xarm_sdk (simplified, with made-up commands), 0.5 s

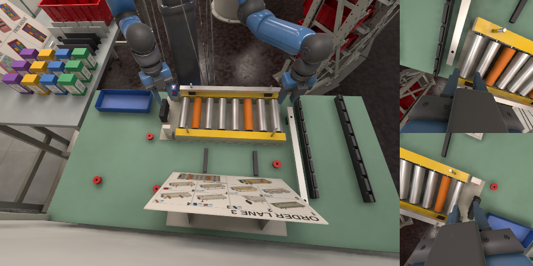R 379 -164 186, 20 4 -98, 18 -98 0, 33. L 497 274 147, 0 0 -100, -19 -98 0, 36. Base. Camera 816 -119 730, -43 7 -90, 27 96 -6
right.set_servo_cartesian([379.0, -163.5, 186.0, 180.0, -11.9, 10.3])
right.set_gripper_position(302)
left.set_servo_cartesian([496.6, 273.6, 146.8, -179.8, 0.0, -11.1])
left.set_gripper_position(326)
base.move(0.0, 0.0, 0.0)

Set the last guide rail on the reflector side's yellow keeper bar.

right.set_servo_cartesian([378.9, -163.3, 186.1, 179.9, -11.9, 10.3])
left.set_servo_cartesian([496.4, 273.7, 146.8, -179.8, 0.0, -11.1])
base.move(41.4, 72.8, -6.1)
